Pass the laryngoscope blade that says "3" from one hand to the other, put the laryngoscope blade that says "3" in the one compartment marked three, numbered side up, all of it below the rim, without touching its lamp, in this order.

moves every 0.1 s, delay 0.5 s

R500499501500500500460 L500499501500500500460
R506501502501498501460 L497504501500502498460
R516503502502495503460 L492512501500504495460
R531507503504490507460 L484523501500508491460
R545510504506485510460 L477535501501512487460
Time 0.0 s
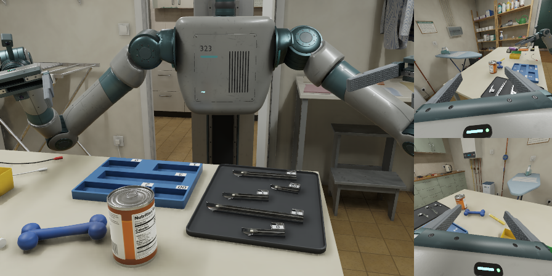C519 R404546432538528412408519466128e377595543 L578530401409518462461500592128e653579484

R555512506507482513483 L471543502501515484479
R559514507508480514500 L468548503501516482500
R561514507508479514500 L467549503501517481500
R561515507509479514500 L468549504501517481500
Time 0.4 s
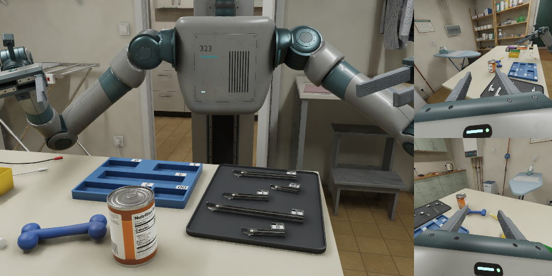C519 R406547432540529413409518464074e377594543 L576532401409520464464501593056e652579483

R560514506509479514500 L469549504501517481500
R558514506508479514500 L470548504501516481500
R554513506508481513500 L472544505501515483500
R547511507507483511500e484447460 L476539505501514485500
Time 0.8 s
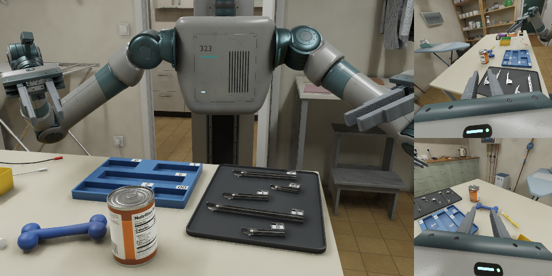C519 R423551433551542424415509448042e371587540 L567546401409536479479505598027e649577477

R542510508506485510500e496470455 L479534505501512486500
R541509508506486509500e513499442 L480532505501512487500
R546510509506484510500e528517426 L477535506501512485500
R547510508506484510500e534518422 L477536506501513485500
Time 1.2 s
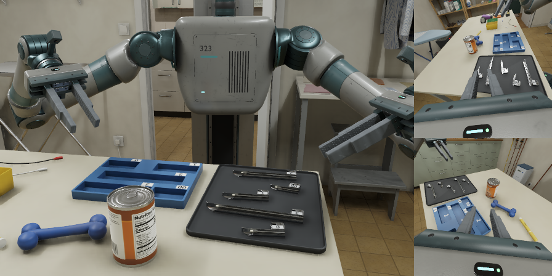C519 R441556435558556441428503431042e362571530 L557561402416554495498506600027e643575469

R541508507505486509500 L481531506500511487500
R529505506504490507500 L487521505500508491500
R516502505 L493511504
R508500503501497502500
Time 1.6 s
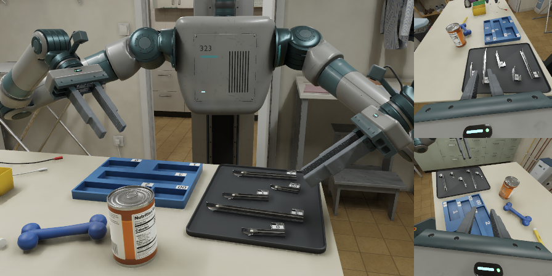C519 R455560437560567456440500420042e359559516 L550573403425566508513504599027e636573462

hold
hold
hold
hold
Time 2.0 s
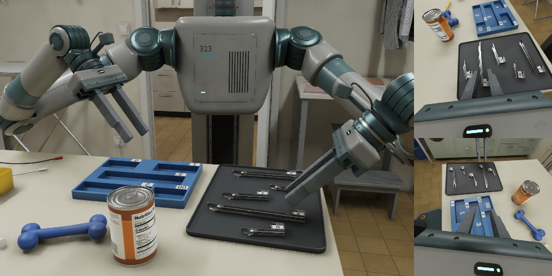C519 R467563439558575468452500413042e369564495 L544582404436575516525500597027e629572456

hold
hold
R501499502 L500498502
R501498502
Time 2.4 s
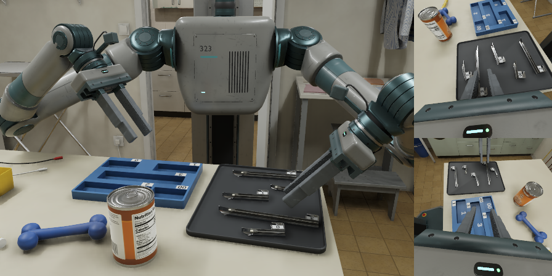C519 R468563439558575469453500412042e370564492 L544583404437576517526500597027e628572456

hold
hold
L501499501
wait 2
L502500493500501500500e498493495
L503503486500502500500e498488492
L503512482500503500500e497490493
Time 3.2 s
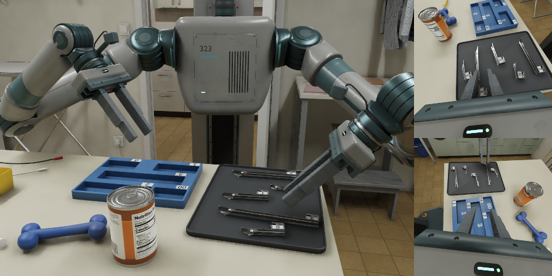C519 R468562439558575469453500412042e370564492 L544583405437575517526500597027e628572456

L503522485
L502524491
L501520496
L500512499
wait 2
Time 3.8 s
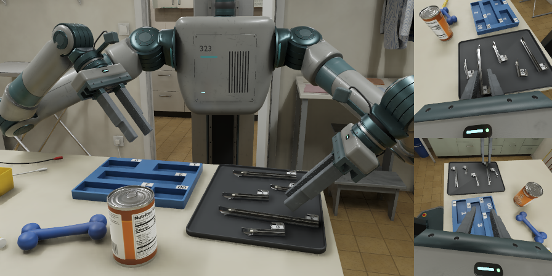C519 R468562439558575469453500412042e370564492 L544584401437575518527500596027e628569454

L501500501500500500473
L501499501
hold
hold
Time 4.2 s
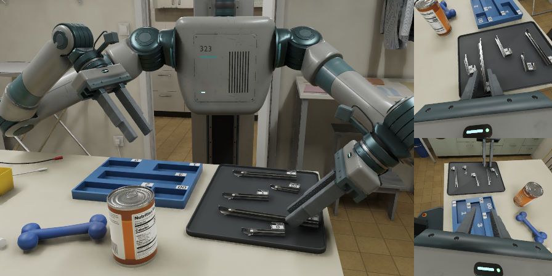C519 R468562439558575469453500412042e370564492 L544591399437575519528500596027e627571455

hold
hold
hold
L499488502
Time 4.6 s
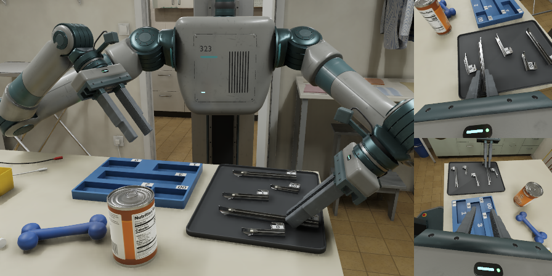C519 R468562439558575469453500412042e370564492 L544591399437575519528500596012e627571455

L495476504
L483462510499502500500
L469456518500504500500
L455460526500506500500
L445469531500506500500
L439480535500506501500
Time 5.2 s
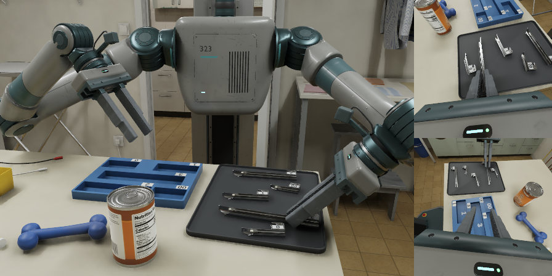C519 R468562439558575469453500412042e370564492 L544590399437575519528500596012e627571455

L436487536500506501500
L435492537500506501500e457507487
L435495537500506501500e453507488
L435497537500506500500
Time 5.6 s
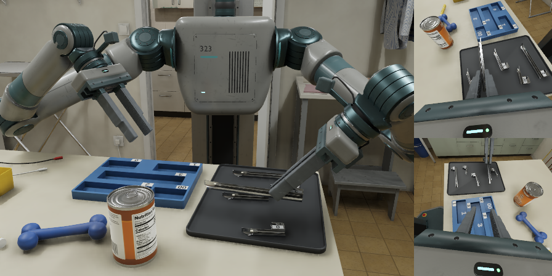C519 R468562439558575469453500412042e370564492 L535578404438576521532500595012e623566450

L436498537501506501500
L440499534500506501500
L446499531500505501500
L459499524500504500500
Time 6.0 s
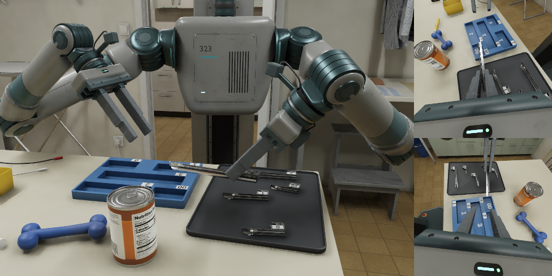C519 R468562439558575469453500412042e370564492 L514574414440576525538500592012e612566445

L472498517
L485498510
L493498505500501501500
hold
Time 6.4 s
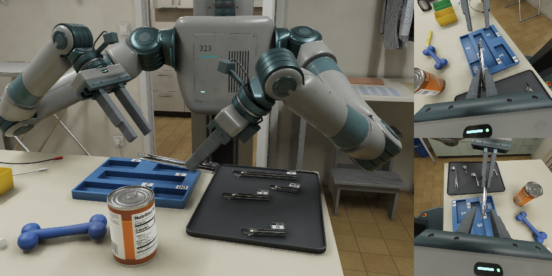C519 R468562439558575469453500412042e370564492 L494574425441576529544500590012e598568442

hold
hold
R502506501500500500490
R504514499
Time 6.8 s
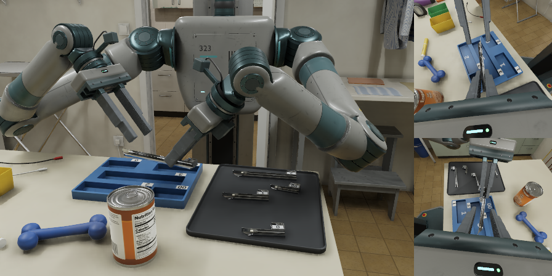C519 R468562439558575469453500412042e370564492 L485574430442576531547500589012e589568441

R507523498
R508528497
R508526498
R506519498
R503510499
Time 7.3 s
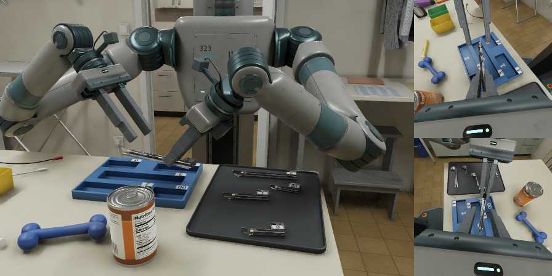C519 R468563439558575469453500412033e370564492 L484574430442575531547500588012e588568441

hold
R501501501
R501500501500500500468
hold
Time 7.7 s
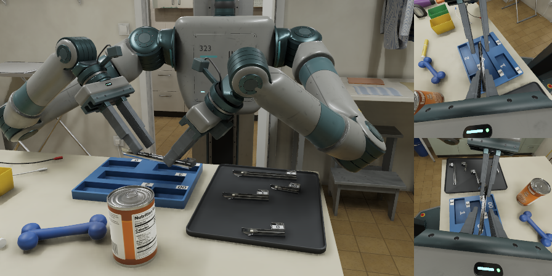C519 R470571438558575470453501412032e372569494 L484574430442575531547500588012e588568441

R501499501
L501499501
L501499501500500500518
hold
